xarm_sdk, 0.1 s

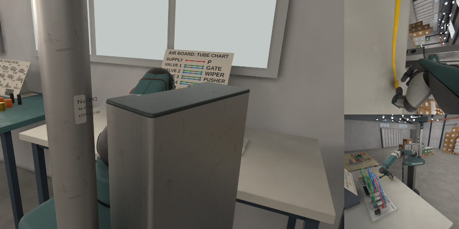R 358 -404 20, 18 52 -83, -94 33 0, 9, tips 18 30 106, 18 64 108, 6 44 75. Base. Camera -344 308 502, 64 -71 -29, -73 -68 4
arm.set_servo_cartesian([357.6, -404.2, 20.3, 179.9, 33.6, -109.2])
arm.set_gripper_position(79)
arm.move_thumb(17.7, 29.8, 106.3)
arm.move_index(17.6, 63.8, 107.8)
arm.move_middle(6.5, 43.5, 74.6)
base.move(0.0, 0.0, 0.0)

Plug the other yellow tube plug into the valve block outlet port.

arm.set_servo_cartesian([355.3, -401.5, 4.2, 179.8, 33.6, -109.0])
arm.set_gripper_position(80)
arm.move_thumb(17.6, 29.6, 105.9)
arm.move_index(17.3, 63.9, 107.8)
arm.move_middle(6.4, 43.5, 74.7)
